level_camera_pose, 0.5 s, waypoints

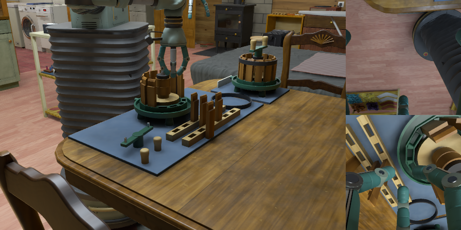R -1 278 1090, -1 100 -1, 1 1 100, 28, tips 0 -22 146, 19 11 147, -19 11 147. L 97 142 1690, 0 100 0, -20 0 -98, 142, tips 0 82 147, 71 -41 147, -71 -41 147. Base. Camera 1186, 0 37 93, 100 1 0
R500570523499600499501501600028t500500500i500500500m500500500 L524536673500600500480500402142t500500500i500500500m500500500 B500500500

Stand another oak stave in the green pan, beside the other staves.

R520576515501600499440502580028t500501500
